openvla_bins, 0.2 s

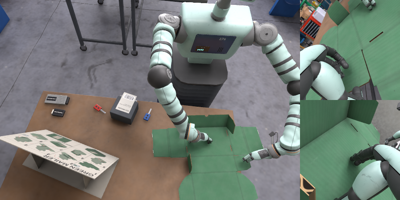R 257 216 1062, -2 52 85, 100 -3 5, 81, tips 13 -8 103, 17 89 104, 3 90 105. L 496 297 1022, -15 53 84, 95 -17 28, 25, tips 13 -13 91, 13 -65 92, 5 -37 62. Base. Camera 1023, 4 -51 -86

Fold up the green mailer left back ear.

128 128 128 128 128 128 255 128 128 128 128 128 128 128 128 128 127 131 129 128 128 128 79 128 128 128 128 128 128 128 128 128 128 128 128
